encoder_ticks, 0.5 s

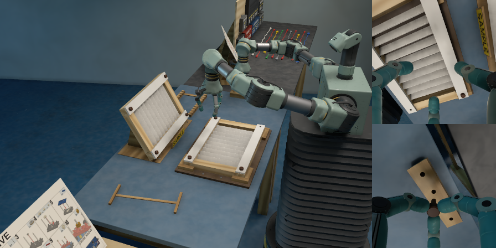R joints 92 66 -87 88 -128 116 -38, 488 -468 894, 0 0 -100, -94 -35 0, 14, tips 0 -16 132, 13 7 132, -13 7 132. L joints 109 19 -94 66 -117 123 3, 586 120 1031, 0 1 -100, 100 -4 0, 68, tips 0 42 147, 37 -21 146, -36 -21 146. Torso joints 277. Base. Camera 381 1732 1886, 17 -85 -50, -98 -19 0
3094,2803,1060,3045,587,3369,1616,14,0,-16,132,13,7,132,-13,7,132,3292,2259,977,2800,715,3451,2084,68,0,42,147,37,-21,146,-36,-21,146,277,0,0,2048

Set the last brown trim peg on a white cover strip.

3102,2784,1091,3223,585,3421,1786,0,0,-13,131,9,6,130,-9,5,130,3292,2259,977,2800,715,3451,2084,68,0,41,147,37,-21,146,-36,-21,146,277,0,0,2048
